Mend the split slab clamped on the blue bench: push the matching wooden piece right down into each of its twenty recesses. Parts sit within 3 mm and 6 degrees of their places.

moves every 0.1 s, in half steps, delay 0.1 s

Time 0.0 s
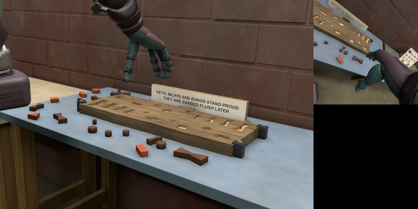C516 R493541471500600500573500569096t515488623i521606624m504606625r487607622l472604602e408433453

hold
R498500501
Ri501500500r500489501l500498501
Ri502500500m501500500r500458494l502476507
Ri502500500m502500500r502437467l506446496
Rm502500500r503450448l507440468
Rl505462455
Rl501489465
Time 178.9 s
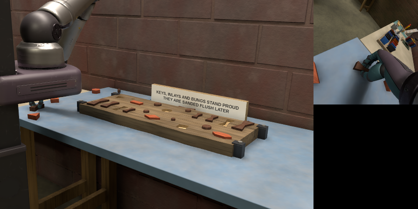C516 R369606617501600500405500531011t515532625i524558626m506559626r490540566l478539560e438482583

Rt502524490i498489495m499490494r500500497l501500497
Rt503531487i497486494m499486493
Ri497486494r500500497l501500497
R501484497t504528488i497485494r500500497l501500498
R501460497r500500497l500500498
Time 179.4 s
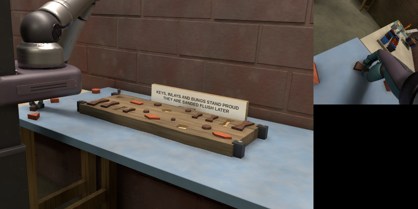C516 R369606617501600500405501531008t515535624i524557625m506558625r490540563l479539556e438481583

R511430494r500500497l500500498
R525404492
R552402484500504500500r500501497l500501498
R580416479500512500500
R605442473498518501500
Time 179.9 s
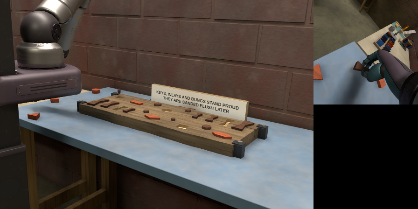C516 R374591616501600501405500532008t515535624i524557625m506558625r490540558l479540553e440466573

R621468469498520501500r500501498l500501499e571462436
R627486469500520500500e574476439
R629496469500520500500e574486439
R629498469500520500500r499501499l500501499e574490437
R631498468500520500500
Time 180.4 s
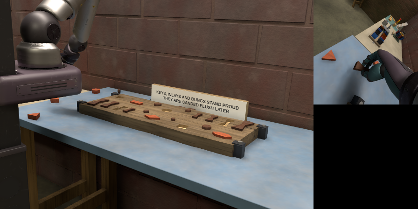C516 R399585611500600500411500545008t515535624i524557625m506558625r490542556l478541552e456460559

R630498466500520500500
R631498468500518500500
R628498467499518498500
R631498468499518498500
R631498468499520498500e532492445
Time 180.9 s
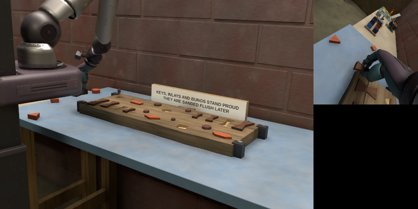C516 R426585604500600500418500557008t515535624i524557625m506558625r490542556l478542551e468459546

R631498468500520500500e531494447
R631498468500520500500
R629498469500520500500
R619500470500518500500
R603500473500514500500
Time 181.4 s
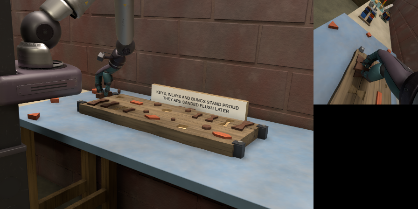C516 R453585598500600500427500568008t515535624i524557625m506558625r490542556l478542551e474458535

R575500479500510500500
R542498488
hold
hold
R499498498499500498500
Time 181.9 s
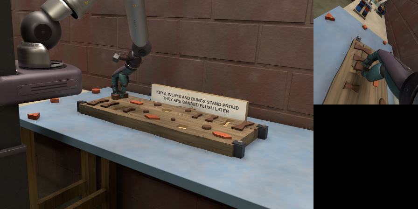C516 R465585595500600500431500572008t515535624i524557625m506558625r490542556l478542551e476459532

hold
hold
hold
hold
R497500499t505528487i496484493r500501500
hold
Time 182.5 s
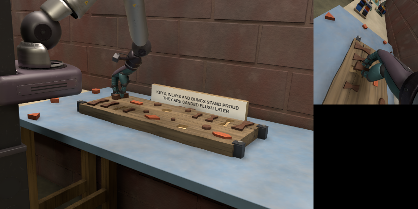C516 R465585595501600500431501572008t515535624i524557625m506558625r490542556l478542551e476459532

hold
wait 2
R499500498
hold
hold
R499526498497496499500
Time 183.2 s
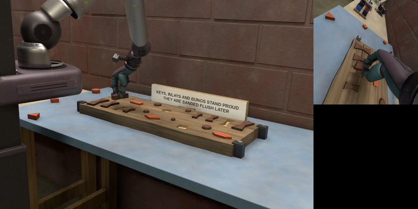C516 R465585596501600500431501572007t516535624i523558625m506558625r490543556l478542551e476459532

R497550499496492499500
R497562499496492499500
R498556501e520542529
R499548498e518536521
R499542498t503528488m499488494e518534515
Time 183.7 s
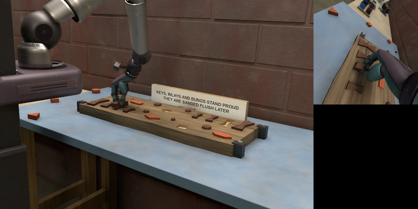C516 R465596596501600497428502569007t516535624i523558625m506558625r490543556l478542551e480467537

R499528498
R501522497i498486494m500487493
R501522497499500498500
hold
hold
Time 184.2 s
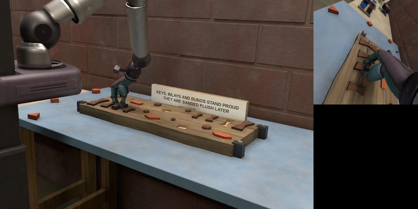C516 R465597596501600498428502569007t516534624i523557625m508556624r490543556l478542551e481468538

R499510498t502522491i499489496m498491495
R499500498t501508498i500496499m499497499
R497498499t500499500i500501500m500501500
R497494499t500497500i500504500m501503500
R497476499t500497500i500505500m501504500
R497460499
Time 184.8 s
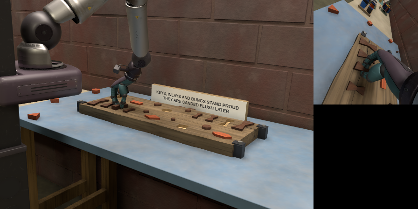C516 R465596596501600498428503569013t516530624i523559625m508559624r490543556l478542551e480467538

R494456502m500502500
R491468505503500501500m499502500r500499502l500499501
R485486511t499500500i500501500m499502500r500497503l500500503
R482500515503500501500i500502501m499502501r500498506l500499503
R484512510503500501500r500499504l501498506
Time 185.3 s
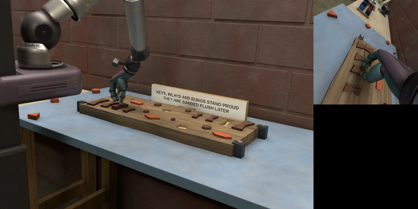C516 R463590597501600499428502569018t515529624i523562625m507563624r490541558l478541553e477463537

R491520503503500501500
R495528498503500501500r500500502l500500503
R499532496r500500502l500500502
R499536496r500500502
R499538496r500500502
